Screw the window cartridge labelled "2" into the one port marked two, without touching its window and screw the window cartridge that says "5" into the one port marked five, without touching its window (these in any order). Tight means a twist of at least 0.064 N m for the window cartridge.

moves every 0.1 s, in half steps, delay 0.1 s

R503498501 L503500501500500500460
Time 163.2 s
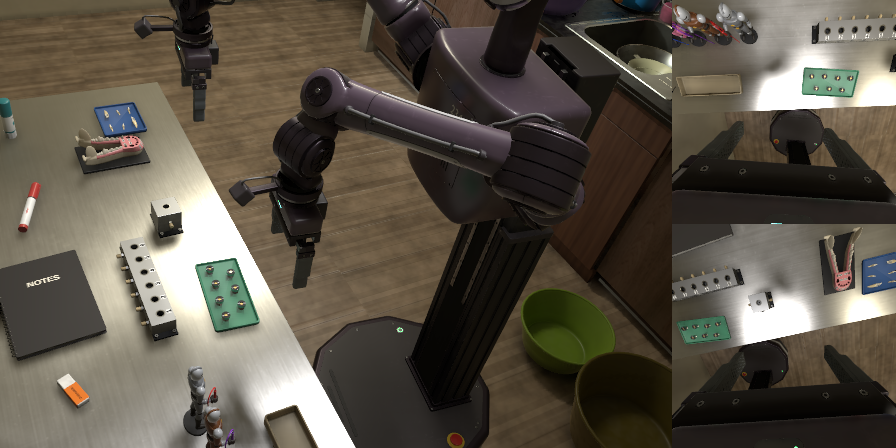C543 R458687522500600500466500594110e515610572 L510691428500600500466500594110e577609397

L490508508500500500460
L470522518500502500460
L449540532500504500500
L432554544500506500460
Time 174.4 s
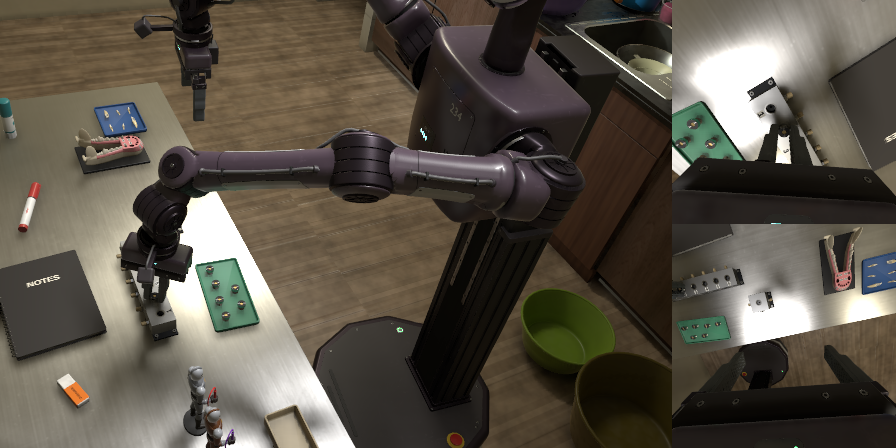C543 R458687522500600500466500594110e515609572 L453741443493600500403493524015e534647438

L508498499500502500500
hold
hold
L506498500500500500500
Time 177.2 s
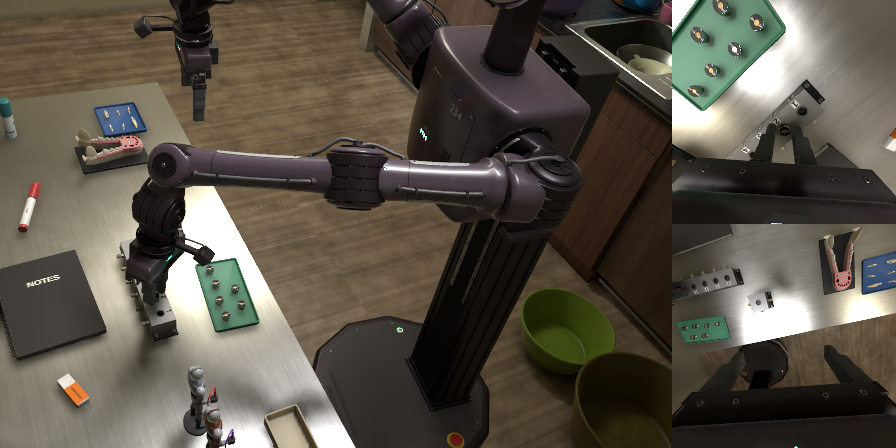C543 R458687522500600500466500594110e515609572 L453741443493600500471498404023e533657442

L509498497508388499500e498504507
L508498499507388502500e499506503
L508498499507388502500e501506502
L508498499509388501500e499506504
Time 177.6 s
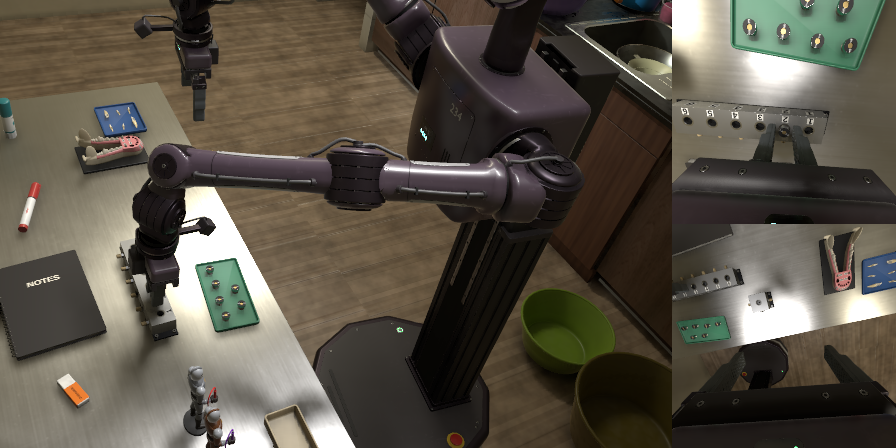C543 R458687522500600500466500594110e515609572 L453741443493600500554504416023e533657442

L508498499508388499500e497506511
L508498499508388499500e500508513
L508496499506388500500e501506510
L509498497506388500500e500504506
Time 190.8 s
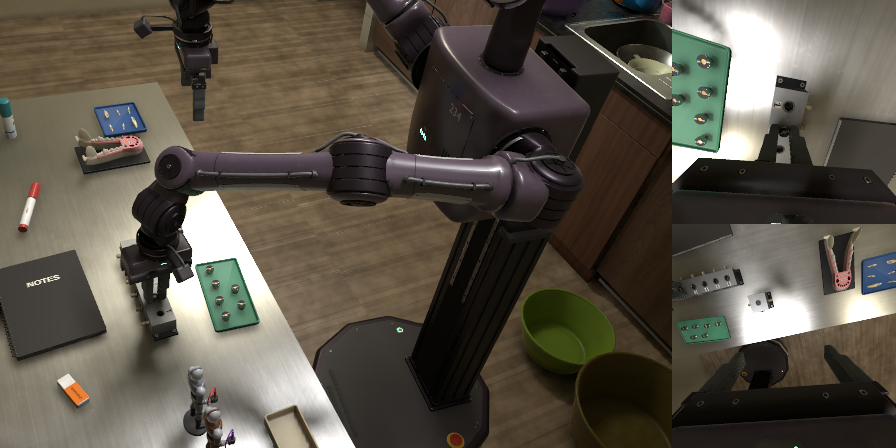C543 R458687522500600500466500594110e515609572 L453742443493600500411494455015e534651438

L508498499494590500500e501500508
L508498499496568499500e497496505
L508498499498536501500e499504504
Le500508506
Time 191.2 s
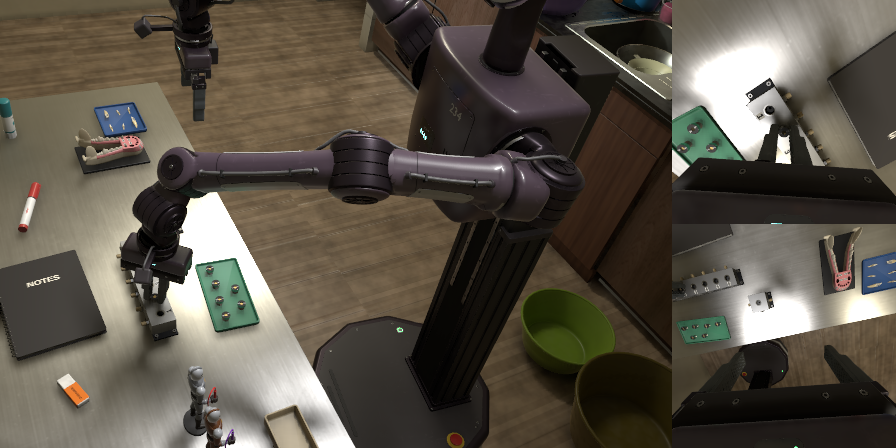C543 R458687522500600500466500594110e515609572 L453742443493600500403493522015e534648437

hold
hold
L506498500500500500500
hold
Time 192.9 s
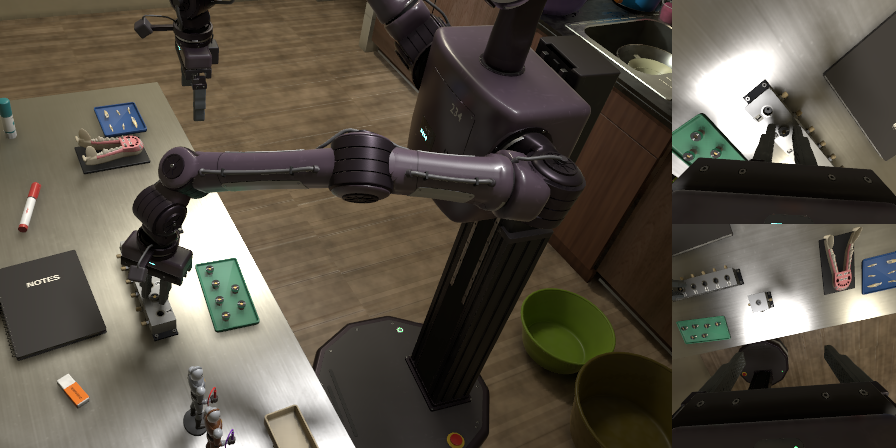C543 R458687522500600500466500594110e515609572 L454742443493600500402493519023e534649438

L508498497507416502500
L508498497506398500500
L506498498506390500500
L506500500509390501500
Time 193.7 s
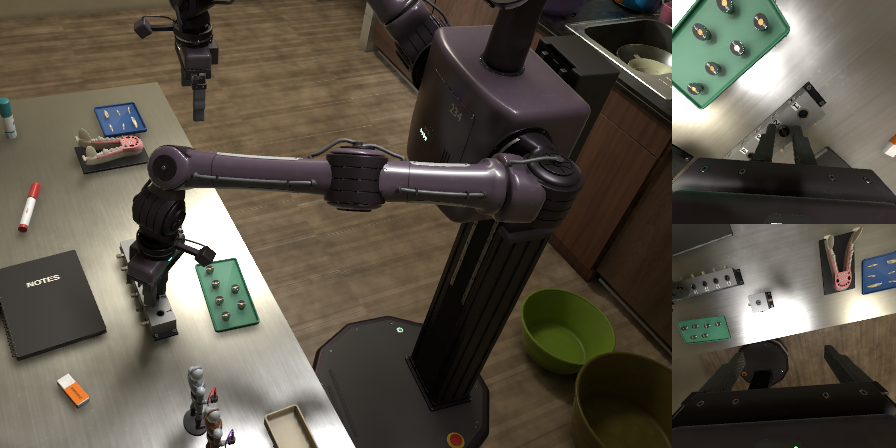C543 R458687522500600500466500594110e515609572 L453742443493600500475498403023e533657441

L508498499508388499500e501502508
L508496497508390499500e499504511
L508498499507388502500e499508504
L508500499507388502500e497506503
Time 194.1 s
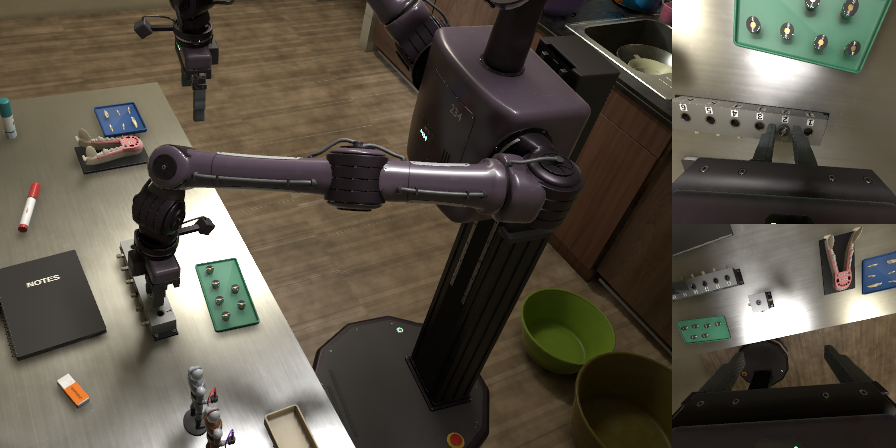C543 R458687522500600500466500594110e515609572 L453742443493600500557504418023e533657442

L510498499508388499500e498502507
L508496499508388499500e501502508
L508498499509388501500e502510506
L508498499509388501500e499512509
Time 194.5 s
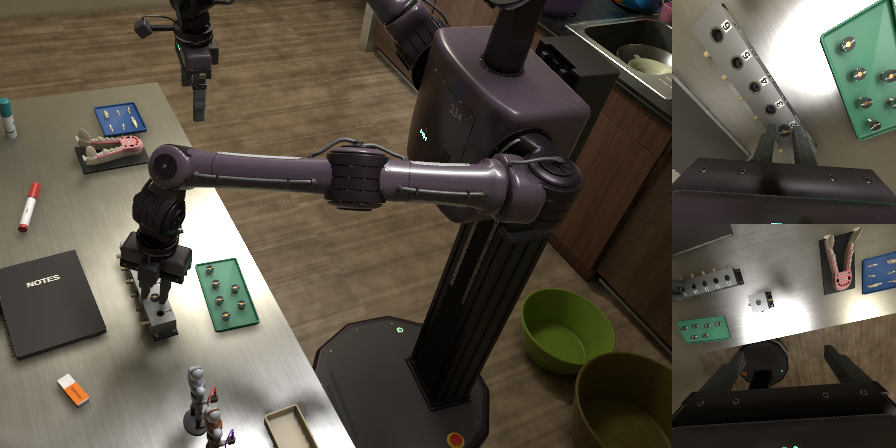C543 R458687522500600500466500594110e515609572 L453742443493600500600507502023e533657441

L509500497508388499500e499506509
L510500499508390499500e499508509
L508498499506388500500e501504508
L510498499506388500500e500504506
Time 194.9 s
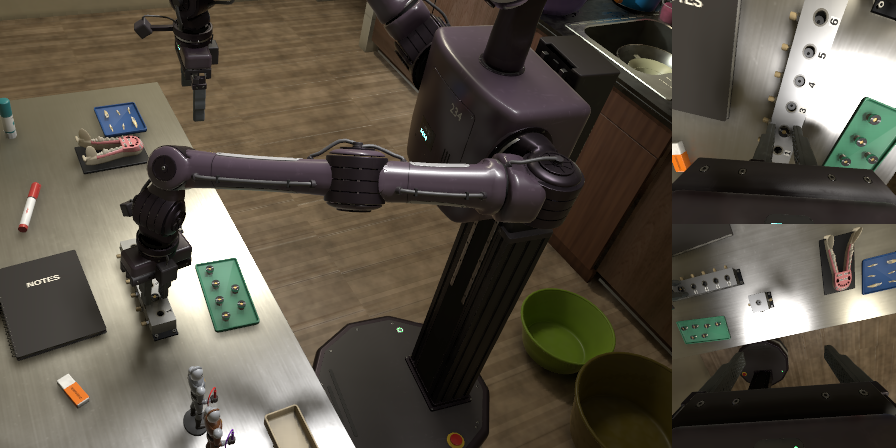C543 R458687522500600500466500594110e515609572 L453742443493600500563504578023e533657442

L510496499509388501500e500506500
L508498497509388501500e499506504
L508500499506402500500e501504510
L509498501506420500500e501508510
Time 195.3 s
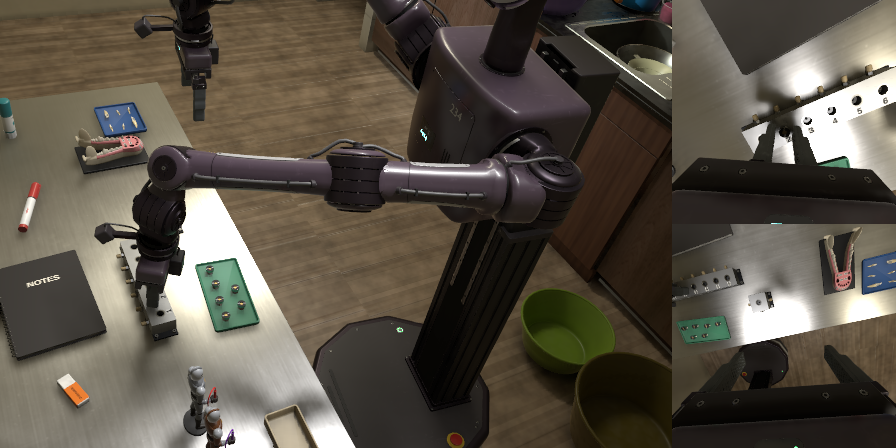C543 R458687522500600500466500594110e515609572 L453742443493600500494500600023e533657441

L508496499504452501500
hold
L510498499500498500500
L510500499
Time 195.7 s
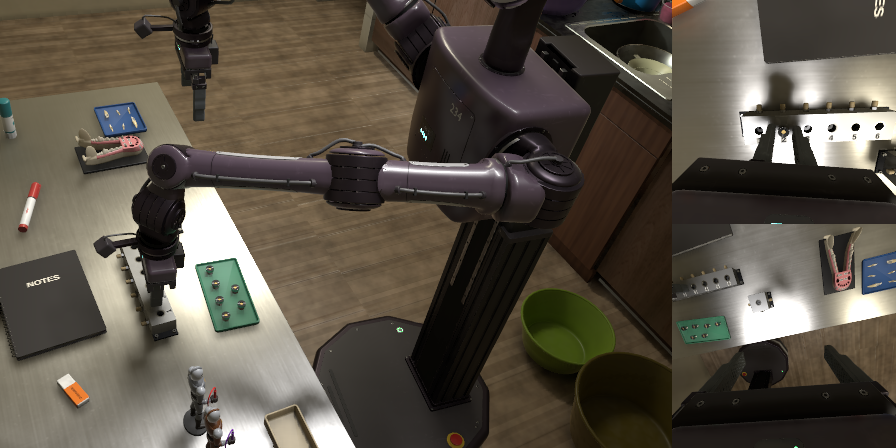C543 R458687522500600500466500594110e515609572 L453742443493600500465498594023e533658443

L508500499501500502500
L508498499
hold
L508498499500500500477
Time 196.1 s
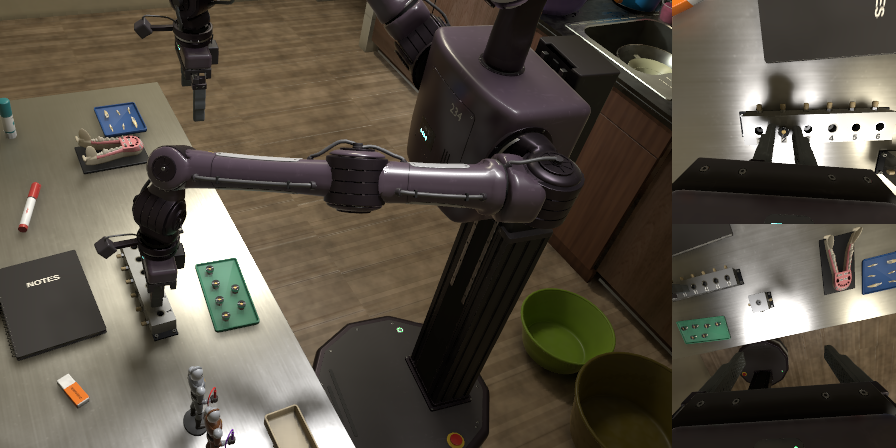C543 R458687522500600500466500594110e515609572 L453742443493600500464497593023e533658442

L508498499
hold
hold
hold
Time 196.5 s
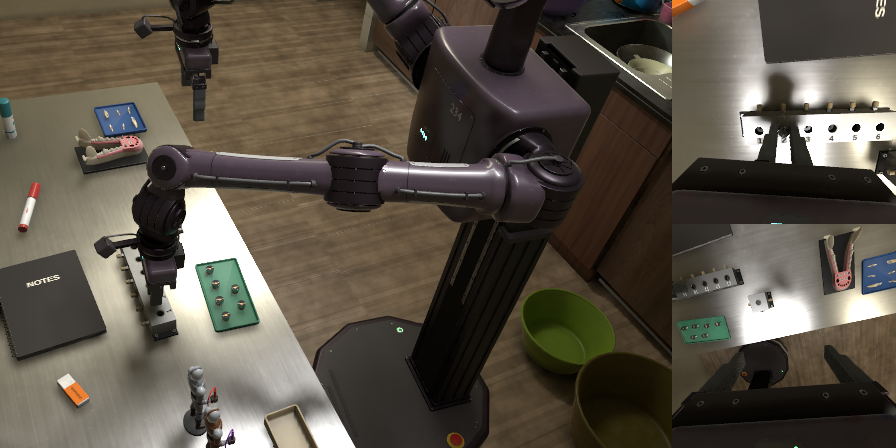C543 R458687522500600500466500594110e515609572 L453742443493600500464498593015e533658442

hold
L510498499500502500500
L510498499498526501500
L510498499496556501500
L508498499494582500500
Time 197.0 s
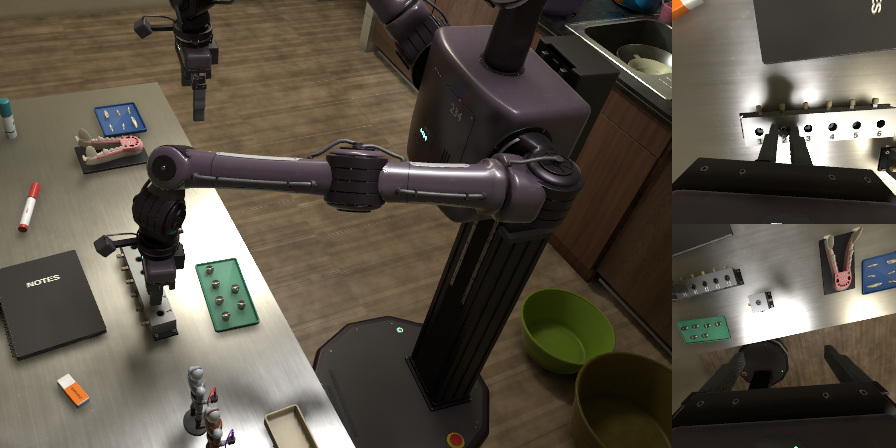C543 R458687522500600500466500594110e515609572 L453742443493600500473498596014e533657441

L508498499491600499500
L508498499491608499500
L510498499492612501500e501488497
L510498499492612501500e503496501
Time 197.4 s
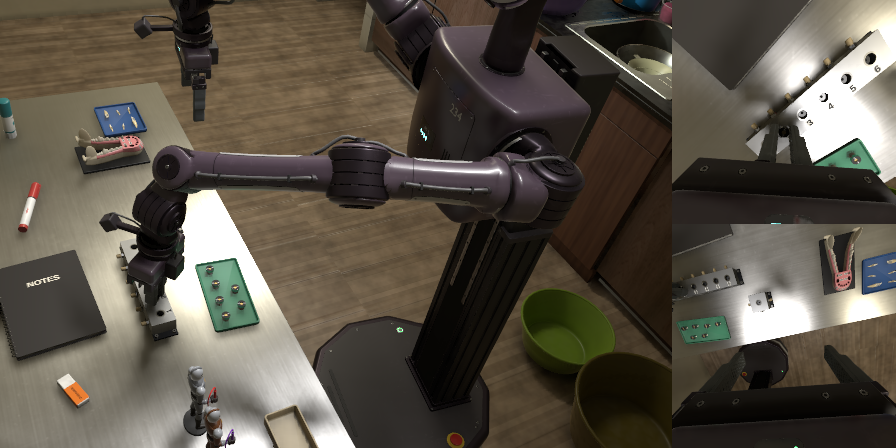C543 R458687522500600500466500594110e514609572 L453742443493600500553503584014e534651438

L508498499492610501500e498508507
L508498499490612501500e499512509
L508498499490612501500e499510509
L508498499492610501500e499510509
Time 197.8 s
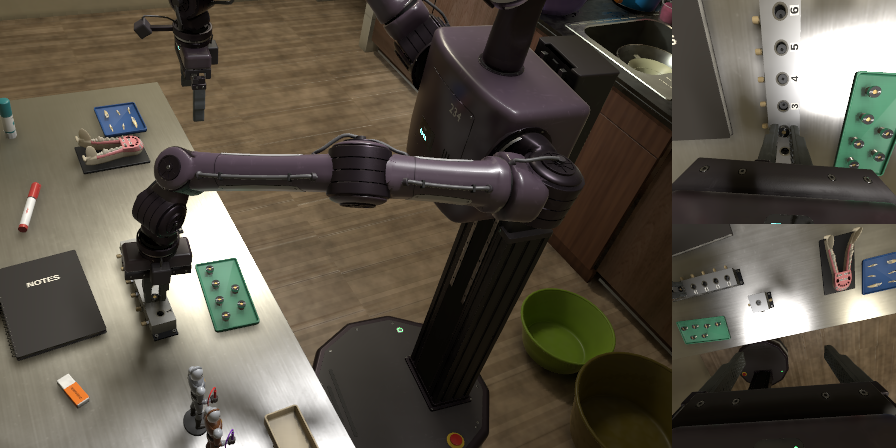C543 R458687522500600500466500594110e515609572 L453742443493600500597507524015e534651438

L508498499492610501500e500506506
L508498499492612501500e498508507
L508498497491612499500e496506512
L508498497491610499500e498508513
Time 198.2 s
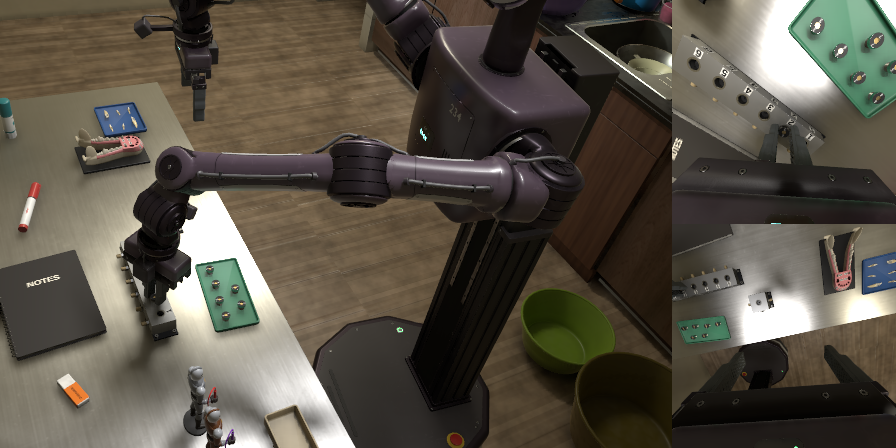C543 R458687522500600500466500594110e515609572 L454742443493600500574506433015e534650438

L508498499492610501500e498514507
L508498499492612501500e497514505
L508498499491612499500e497506511
L508498499491612499500e497506511
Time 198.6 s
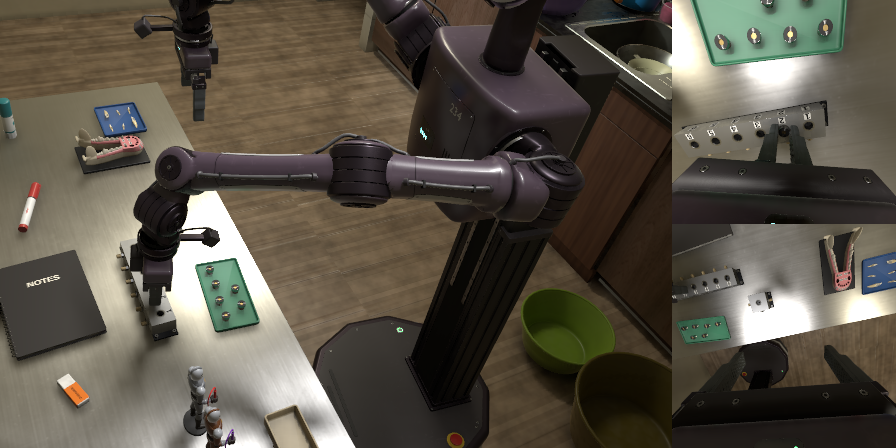C543 R458687522500600500466500594110e515609572 L454742443492600500507500400014e534651437

L508498499491612499500e497510511
L508498499492610501500e500510506
L508498499492610501500e501512508
L508498499491612499500e496512514
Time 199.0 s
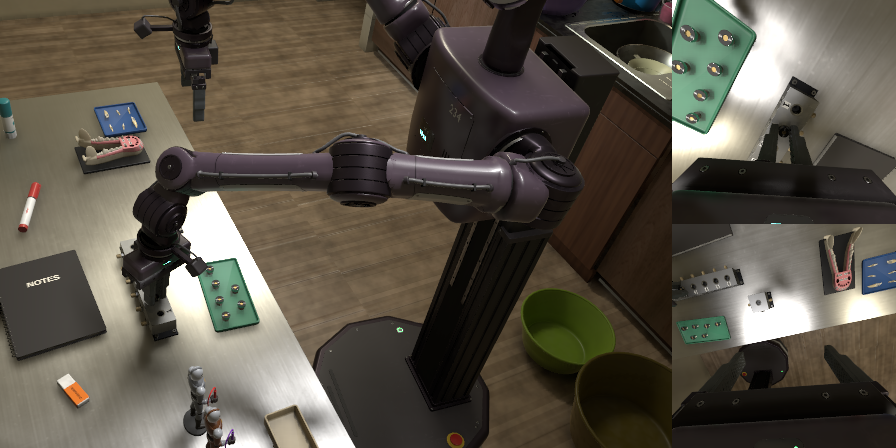C543 R458687522500600500466500594110e515609572 L454742443493600500429495430015e534651437

L508498499491610499500e497502511
L508498499494598500500e499490503
L508498499496580499500e499490504
L508498499496548499500e496498506
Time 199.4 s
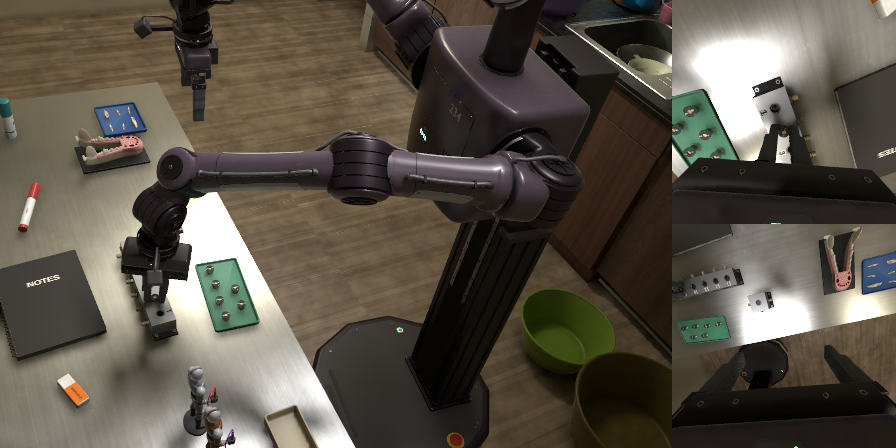C543 R458687522500600500466500594110e515609572 L453742443493600500400493505015e534649437

L508498499498516501500
L508498499500502500500
hold
L506498500500500500500
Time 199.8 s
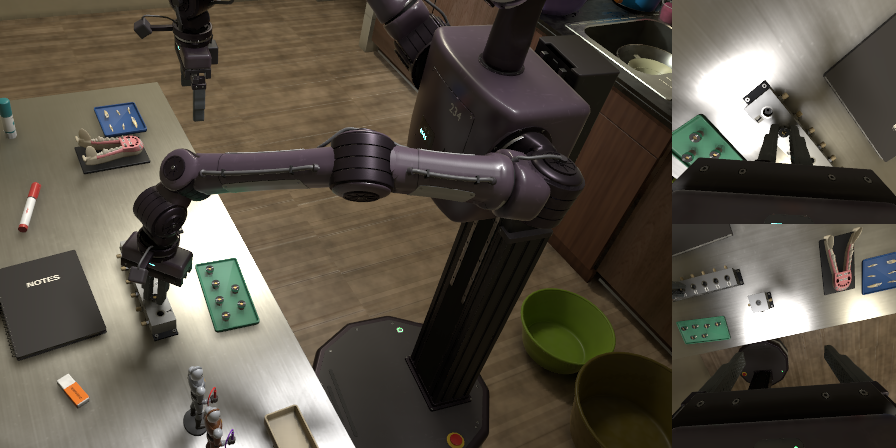C543 R458687522500600500466500594110e515609572 L453742443493600500404493527015e534647437

hold
hold
hold
L506498500500500500500
hold
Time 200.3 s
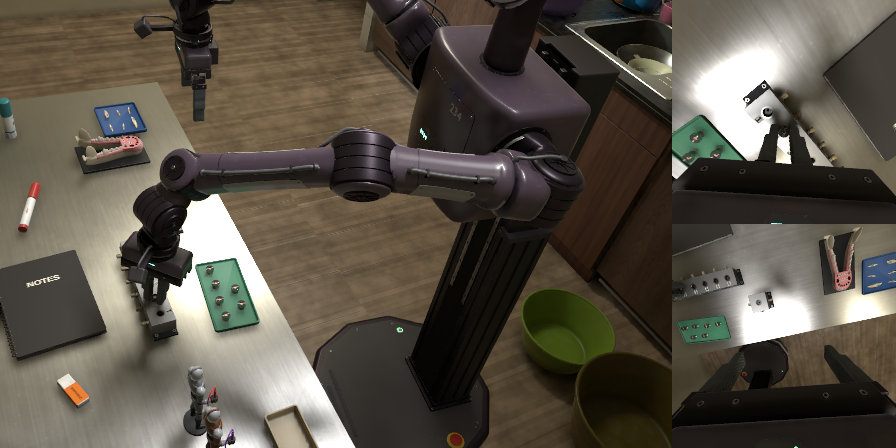C543 R458687522500600500466500594110e515609572 L453742443493600500404493528015e534647438

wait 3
L506498500500498500510
L506498500500498500508
hold
hold
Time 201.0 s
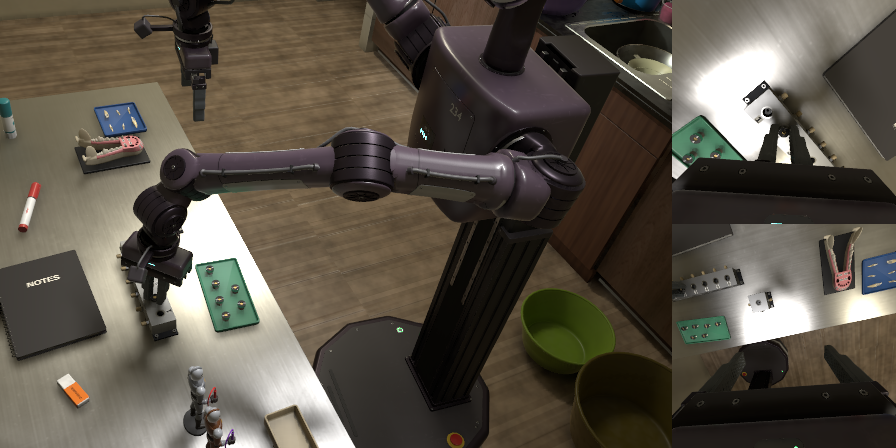C543 R458687522500600500466500594110e515609572 L454742443493600500404493528024e534647438

L504498499502484499500
L506498498504454501500
L506498500506426500500
L508498497506404500500
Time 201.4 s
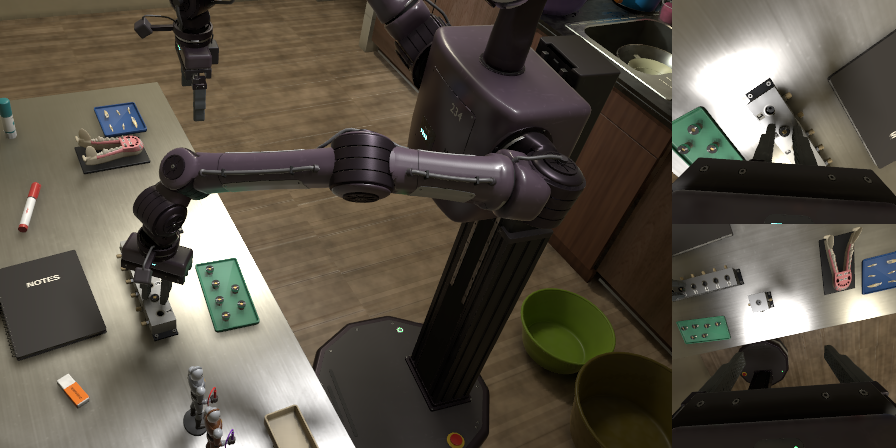C543 R458687522500600500466500594110e514609572 L454742443493600500400493504023e534650438

L506498498507392502500
L506498498509388501500
L508498497508388499500
L508498497508390499500e498534530
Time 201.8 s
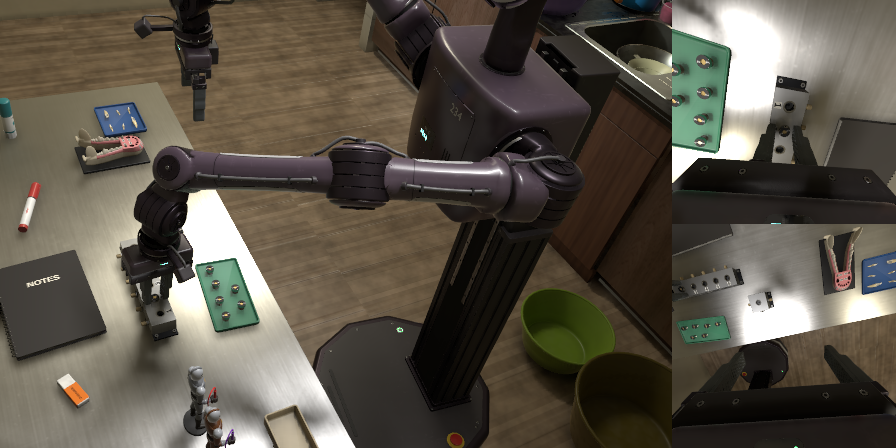C543 R458687522500600500466500594110e514609572 L454742443493600500430495428023e533656440

L506498500508390499500e500514519
L508498499506388500500e499504511
L508498499506388500500e500504506
L508498499509388501500e499508504
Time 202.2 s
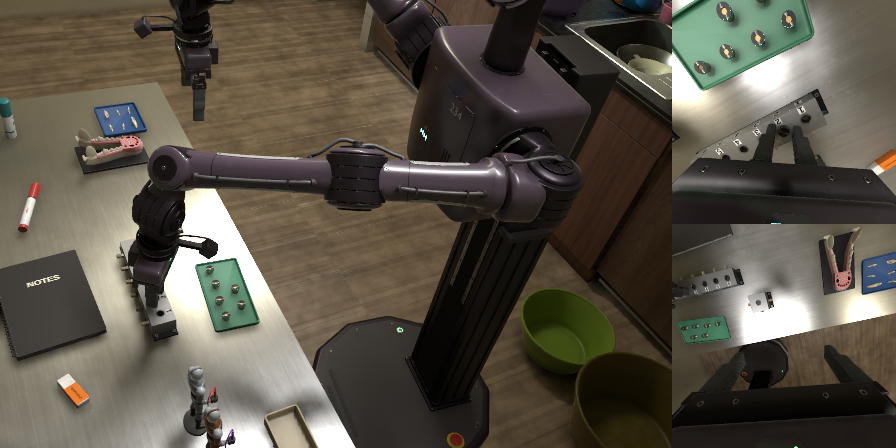C543 R458687522500600500466500594110e515609572 L453742443493600500509500400023e533657442

L508498497507388502500e500508506
L508498499507388502500e501510508
L511498501508390499500e503506508
L510498499508390499500e500504506
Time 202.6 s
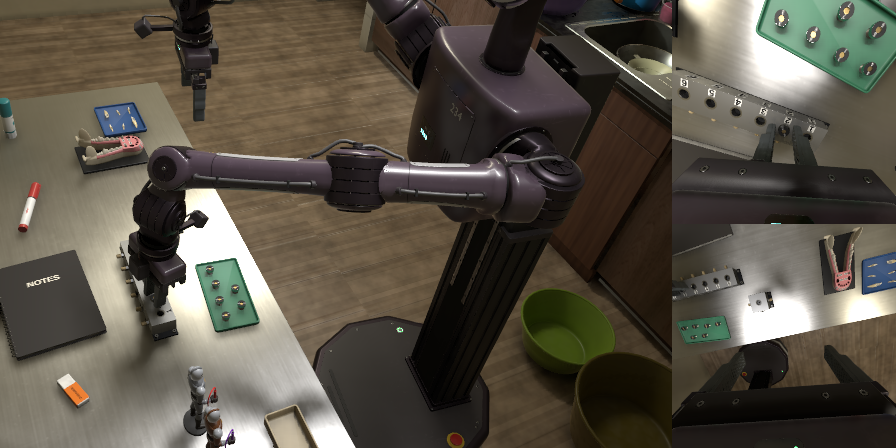C543 R458687522500600500466500594110e514609572 L453742443493600500575505435023e533658442

L508498499509388501500e499508504
L508498499509388501500e499508504
L509498497508388499500e500504506
L510498499508388499500e500504506
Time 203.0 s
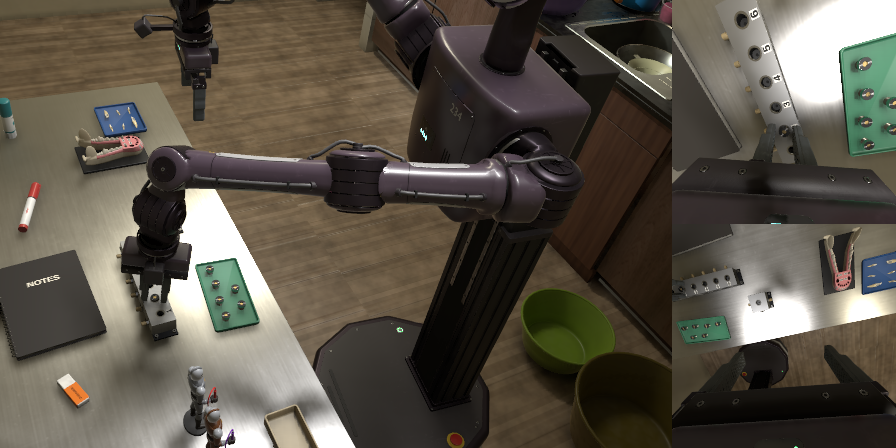C543 R458687522500600500466500594110e515609572 L453742443493600500599507515023e533658441

L508498499506388500500e501502508
L508500499508388499500e501504508
L508498499509388501500e499506504
L508498497509388501500e499506503
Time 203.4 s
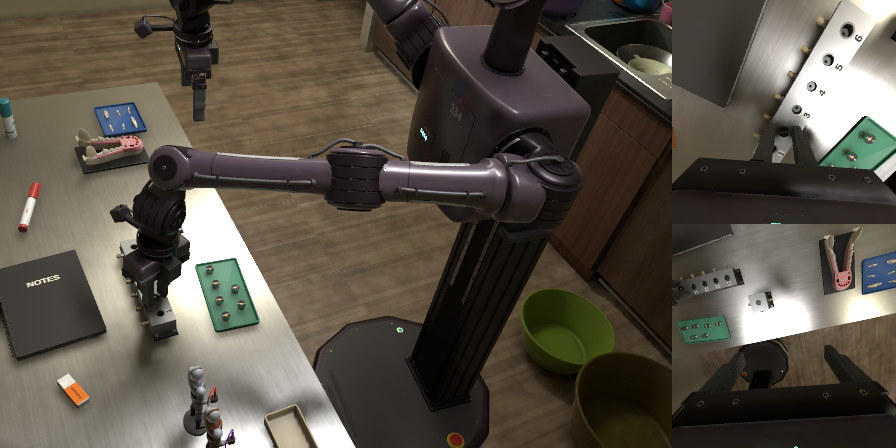C543 R458687522500600500466500594110e515609572 L453742443493600500552504585023e533657442

L509498497506396500500e500504506
L510498499506412500500e498508507
L509498501504438501500e501508508
L508498499503470501500
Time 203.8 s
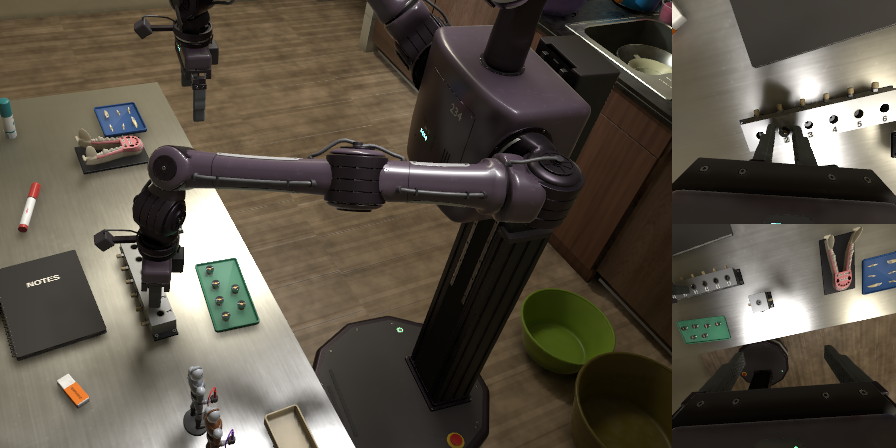C543 R458687522500600500466500594110e514609572 L453742443493600500471498596023e533657442

hold
L509498497
hold
hold
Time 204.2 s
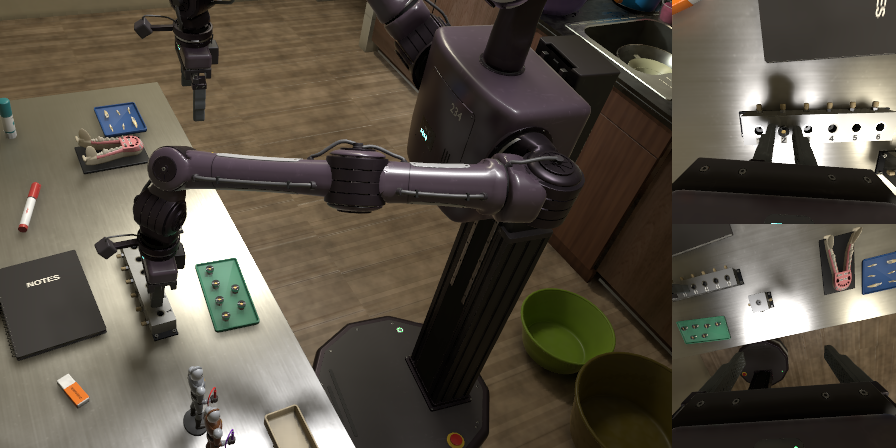C543 R458687522500600500466500594110e515609572 L454742443493600500464497593023e533657441

L508498499500500500477
hold
hold
hold
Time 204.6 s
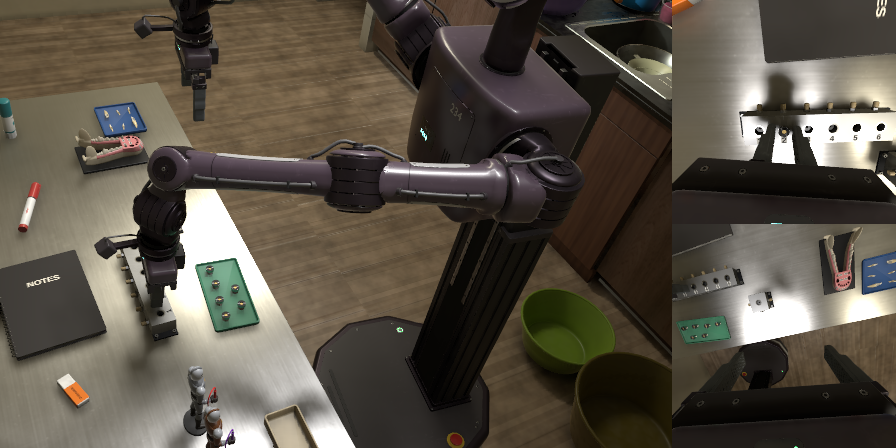C543 R458687522500600500466500594110e514609572 L453742443493600500464498593019e533657441

hold
hold
L508498499500514500500
L508498499497544499500
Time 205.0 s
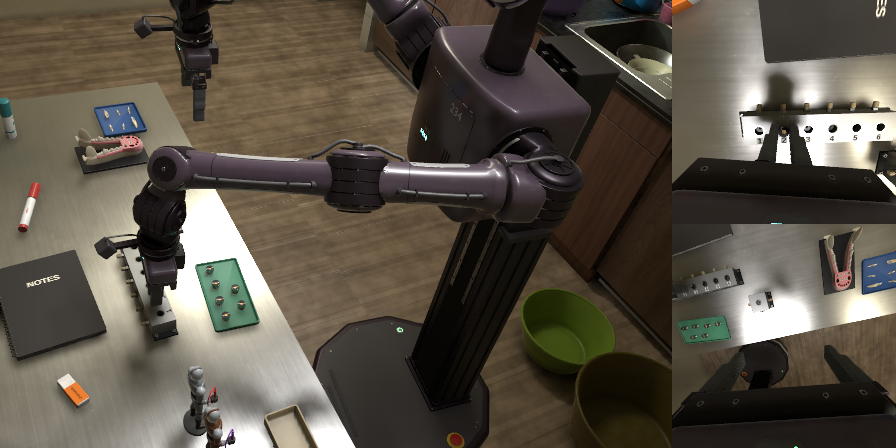C543 R458687522500600500466500594110e514609572 L453742443493600500466498594014e533657441

L508498499494572500500
L508498499492594501500
L508498499492608501500
L508498499492612501500e499492498
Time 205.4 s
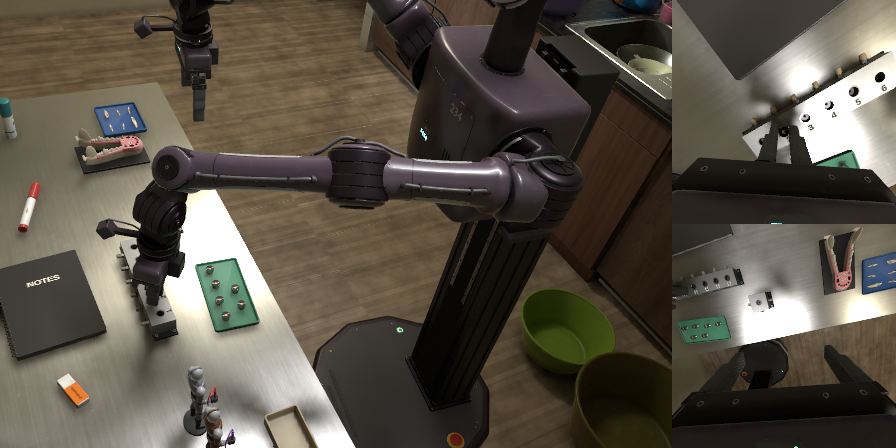C543 R458687522500600500466500594110e514609572 L453742443493600500526502597014e533654439

L508498499491612499500e497504509
L508498499491610499500e498506513
L508498499492612501500e498508507
L508498499492612501500e498508507
